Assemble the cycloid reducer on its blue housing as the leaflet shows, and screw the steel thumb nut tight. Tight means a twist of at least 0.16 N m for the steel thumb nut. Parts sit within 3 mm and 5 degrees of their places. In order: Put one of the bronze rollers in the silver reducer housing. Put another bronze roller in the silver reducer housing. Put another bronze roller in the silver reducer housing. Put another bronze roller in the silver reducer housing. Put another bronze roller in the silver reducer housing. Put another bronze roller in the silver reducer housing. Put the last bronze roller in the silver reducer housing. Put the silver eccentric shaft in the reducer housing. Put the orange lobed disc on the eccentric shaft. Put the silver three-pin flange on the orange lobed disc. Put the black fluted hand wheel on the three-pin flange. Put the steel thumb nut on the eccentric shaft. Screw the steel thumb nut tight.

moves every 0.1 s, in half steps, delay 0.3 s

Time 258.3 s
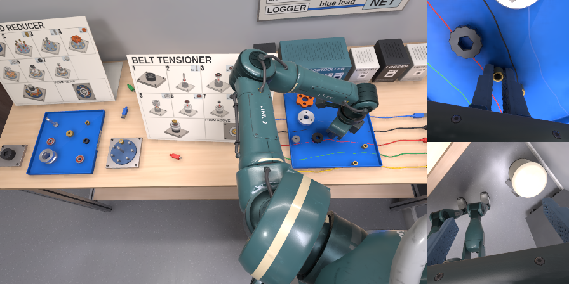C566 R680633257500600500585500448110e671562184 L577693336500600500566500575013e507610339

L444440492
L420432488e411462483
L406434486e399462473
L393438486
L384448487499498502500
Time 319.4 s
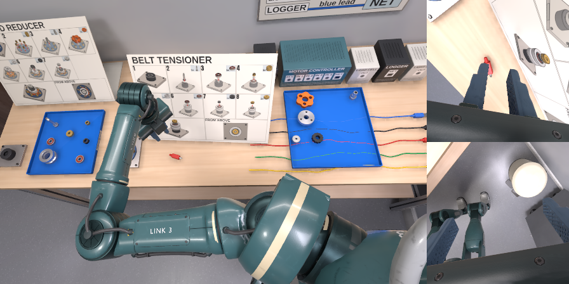C566 R680633257500600500585500448110e671562184 L444669330500600500570500571025e434618256

L630486494501482498500e502496559
L630488496499482497500e507488582
L629490498498484499500e509480595
L630492501501482498500e523474611
L630492503501482498500e536466621
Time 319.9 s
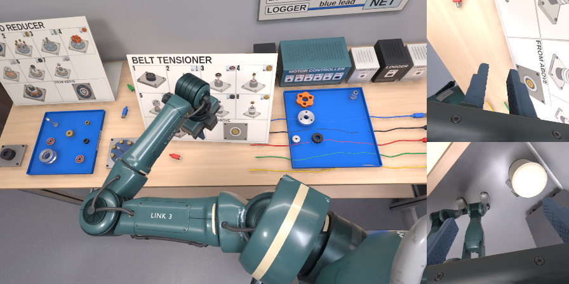C566 R680633257500600500585500448110e671562184 L478664328500600500557500582025e434617266

L630494507499482497500e552458631
L630496513499482497500
L630498520501482498500
L630500526501482498500
L625502535501482498500
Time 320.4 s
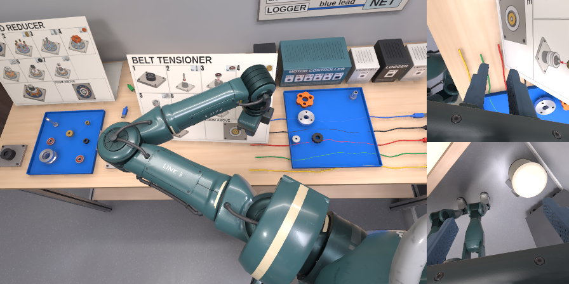C566 R680633257500600500585500448110e671562184 L516662330500600499541501591025e446606304

L625502543501482498500e619462585
L622506553501482498500
L617508560501482498500
L614514565501482498500
L614518571501482498500
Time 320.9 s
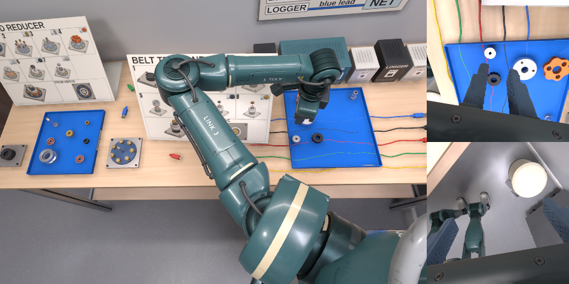C566 R680633257501600500585500448110e671563184 L547662338499600499527501596025e470598327

L607526571501484498500
L607534573503486499500
L600540568503490499500
L589544561503492499500
L574544550
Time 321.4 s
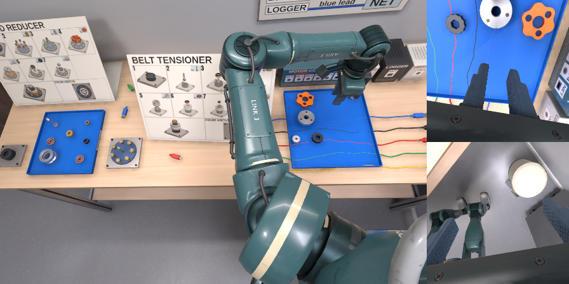C566 R680633257501600500585500448110e671563184 L579669358499600499510501600025e508599339

L561544539503498499500
L543538529503498499500
L527530519
L513518513
hold
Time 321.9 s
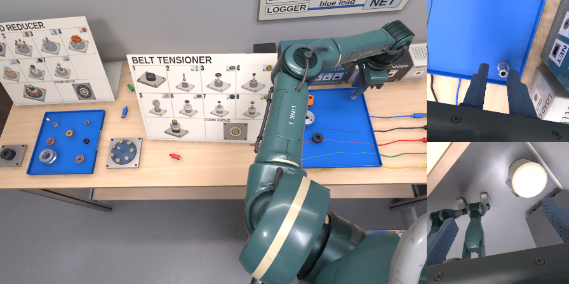C566 R680633257500600500585500448110e671563184 L598680369500600498505502600025e533609336

hold
hold
L501516503
L501532503
L502528501
L500514500500500500484
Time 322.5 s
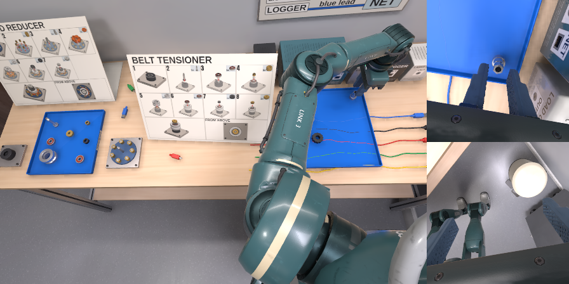C566 R680633257500600500585500448110e671563184 L599682371500600500505501600025e536611335

L500506500
hold
hold
hold
hold
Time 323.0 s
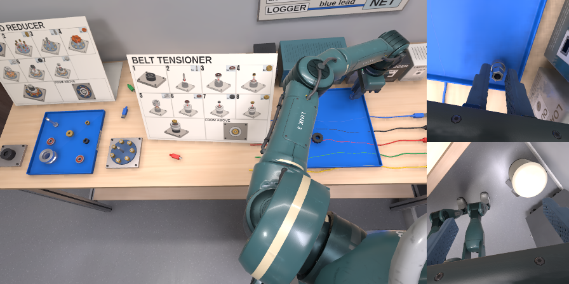C566 R680633257500600500585500448110e671563184 L599688371500600500505500600016e537614334

L498498499500500500496
L493484496
L486466491
L464448480e441454519
L444434467
L426428457500502500500
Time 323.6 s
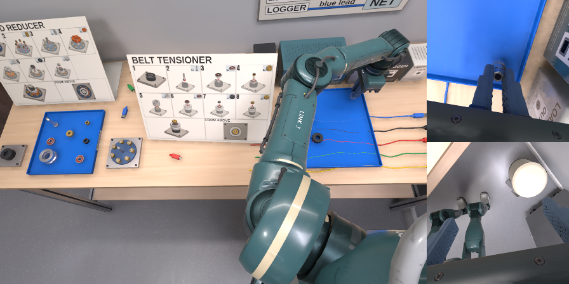C566 R680633257500600500585500448110e671563184 L599685370500600500505500600012e536613335

L411426450500504500500
L404428445498506499500
L399434442497508501500
L395446440497510501500
L393458442497510501500
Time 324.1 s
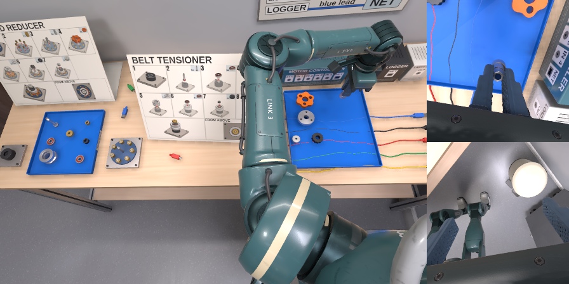C566 R680633257500600500585500448110e671562184 L580667360501600501507499600012e512599339

L388472444497510501500
L383484445499510502500e387502448
L378492449499510502500
L378498456497510501500
L375502463497510501500
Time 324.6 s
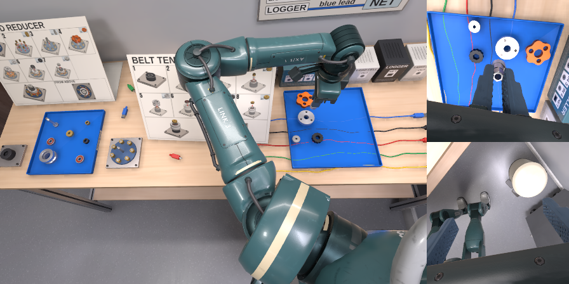C566 R680633257500600500585500448110e671562184 L551656344501600500516500599012e480595332

L371502470499512502500
L368498478499512502500
L366498484499510502500
L367498490499510502500
L369498495499510502500
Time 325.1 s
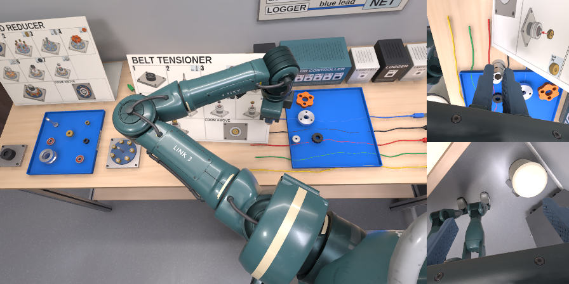C566 R680633257500600501585500448110e671563184 L518655333501600500526500596012e450604309

L367502496499510502500e472520392
L364504497499510502500e477486396
L364506497499512502500e483472404
L364508497501512503500e493484424
L366512498501510503500e498500436
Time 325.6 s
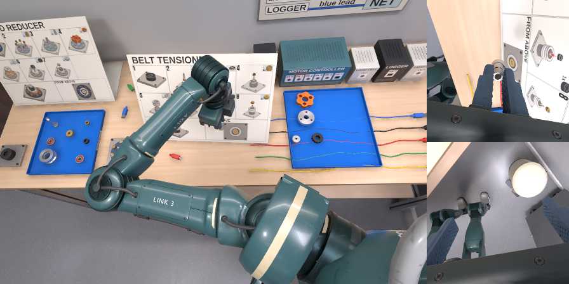C566 R680633257500600501585500448110e671562184 L479655331502600500536500593012e435614272

L368516497501510503500e501504452
L369522495499510502500e502504463
L370526493499510502500e502502475
L370528493499508502500e501496485
L372530492501506503500e500500500
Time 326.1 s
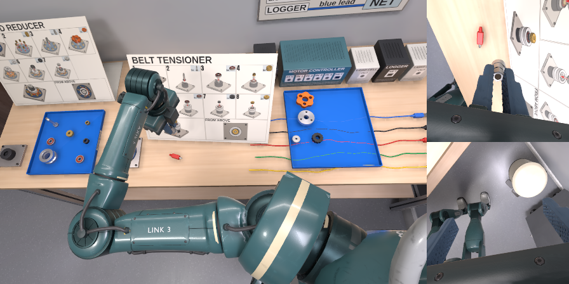C566 R680633257500600501585500448110e671562184 L444659330501600500545500589012e434613256

L380530492501506503500e499502508
L393530492e499502516
L411528494499502502500e499504521
L432524497
L453522497
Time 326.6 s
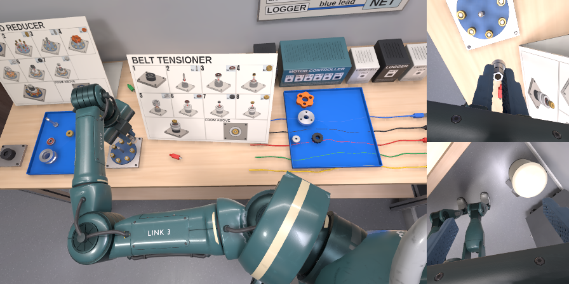C566 R680633257500600501585500448110e671562184 L414666328501600500550499586012e434613255

L471518499
L487512500
hold
L500500500
hold
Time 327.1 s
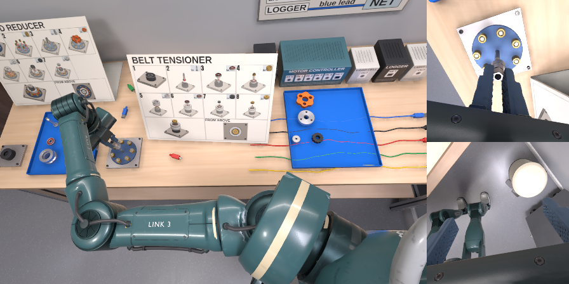C566 R680633257500600500585500448110e671562184 L400672327501600500551500586012e434614260

hold
L500502500
L500506500
L500510500
L500512500
L500512500
L500514500
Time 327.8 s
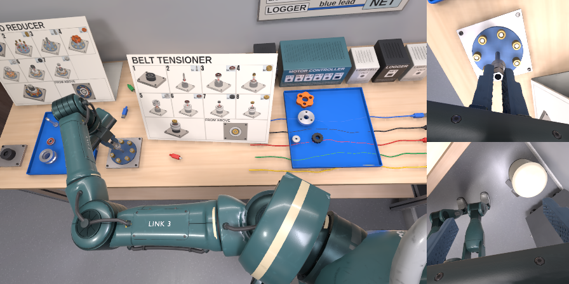C566 R680633257500600500585500448110e671562184 L400673327500600500551500586012e434614260

L500520500
L500526500
L500530500
L500530500
L500524500e501512504
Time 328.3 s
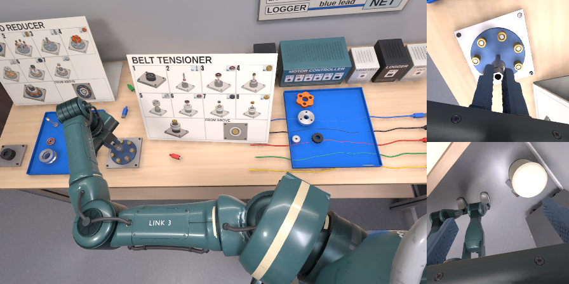C566 R680633257500600500585500448110e671562184 L400677326500600500551500586012e434615260

L500516500e501514504
L500508500
hold
hold
hold
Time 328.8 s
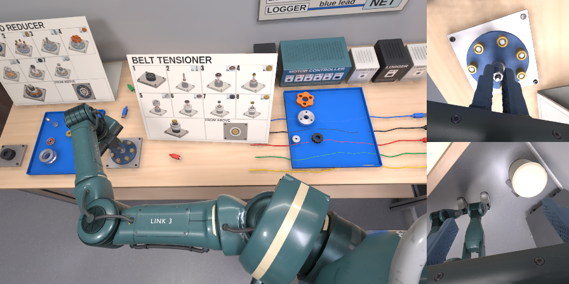C566 R680633257500600500585500448110e671562184 L400684326501600500551500586012e434618261

L500502500498500499510
L500502500500500500509
hold
hold
L500496500
L500484500
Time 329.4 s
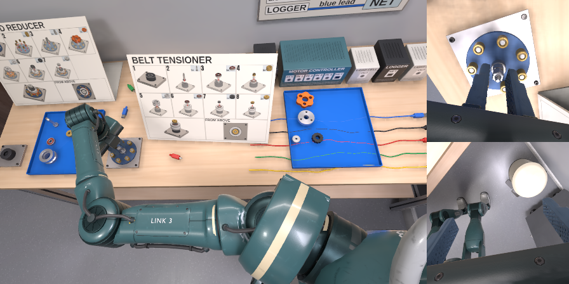C566 R680633257500600500585500448110e671562184 L400685326500600500551500586021e434618261

L502468501
L515458501
L534456500498502499540
L563456500498504499540e500492475
L588454501500504500540e501498471
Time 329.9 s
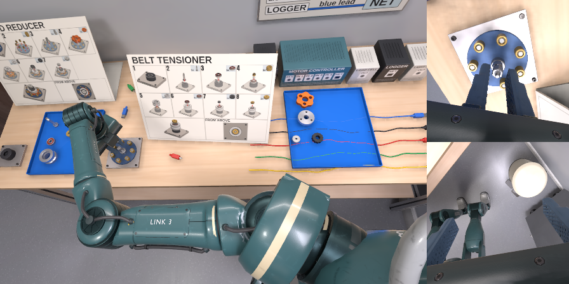C566 R680633257500600500585500448110e671562184 L400681327500600500551500586021e434617261

L607456501501506498539
L620462501501510498500
L623472498500514500500e501496485
L623480496498516499500e500500500
L627486497499518497500e499506508
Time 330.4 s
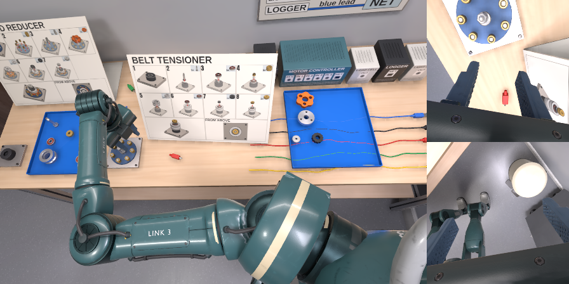C566 R680633257500600500585500448110e671562184 L419669327500600500554500584053e434614254

L628488500499520497500e497500522
L628492500501518498500e497496535
L628494500501518498500e498498550
L630496503499518497500e499500567
L627498504499518497500
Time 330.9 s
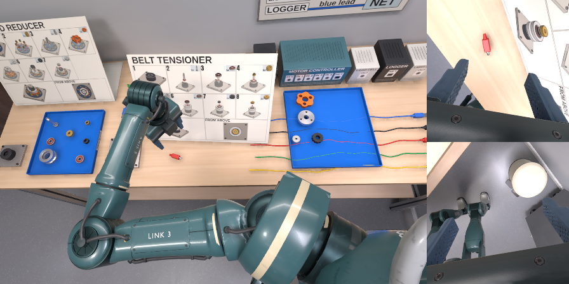C566 R680633257500600500585500448110e671562184 L453663326500600500566500575074e434613254

L626498508501518498500
L628498508501518498500
L628496513499520497500
L627498516499520497500
L624498520500518500500
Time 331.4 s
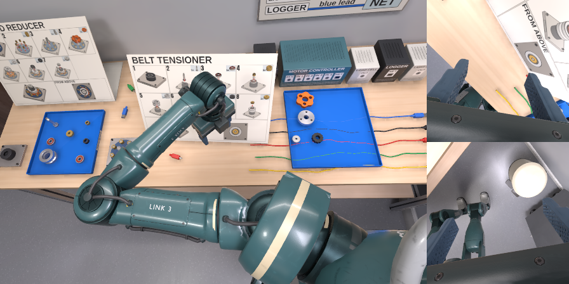C566 R680633257500600500585500448110e671562184 L487662327500600500578500563074e435611274

L625500524500518500500
L624502532501518498500
L621506542501518498500
L613514552501518498500e605480585
L605522564501518498500e603486570
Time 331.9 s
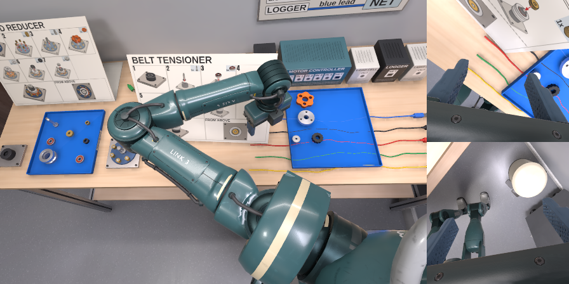C566 R680633257500600500585500448110e671562184 L521661331499600499588501548074e450605309

L590532580501516498500
L574544589501514498500
L550550590501510498500
L533552586503508499500
L518548573
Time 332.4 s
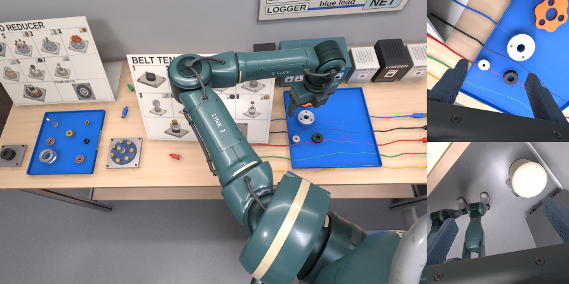C566 R680633257500600501585500448110e671562184 L550666347500600499594501533074e478602331

L510542558503502499500
L503532541
L500522525
L498512512
hold
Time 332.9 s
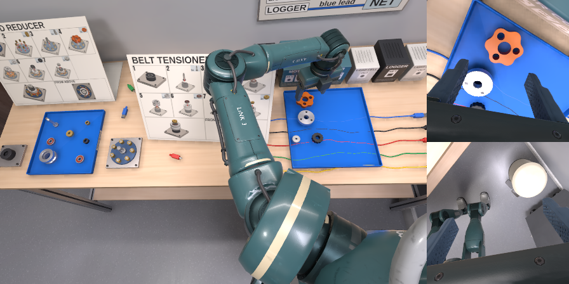C566 R680633257500600500585500448110e671562184 L559679367500600499596500527074e493608337

hold
L500500500
hold
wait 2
L502500501
hold
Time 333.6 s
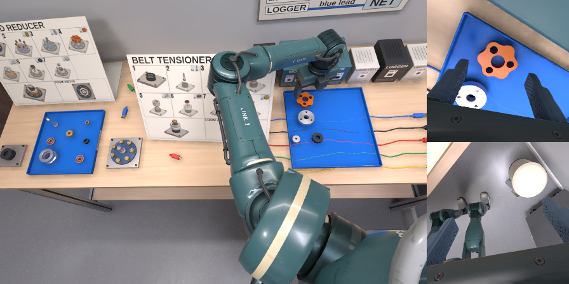C566 R680633257500600500585500448110e671563184 L559682370500600500596500527074e494609337

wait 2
L499518497
L499536497
L500542500
L499534502
L500524500
